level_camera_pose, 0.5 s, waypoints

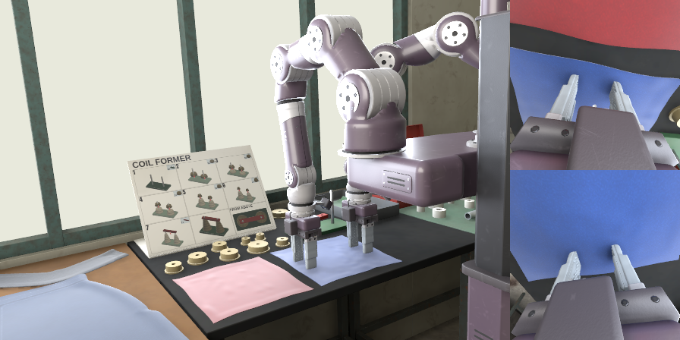R 262 447 1180, 1 100 -1, -44 1 90, 50. L 99 447 1100, 0 100 0, -45 0 89, 50. Base. Camera 460, -1 18 98, 100 7 0
R565612545501600499456501590050 L525612525500600500455500589050 B500500500

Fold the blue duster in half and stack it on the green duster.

R565612545501600499456501590040 L525612525500600501455499589034
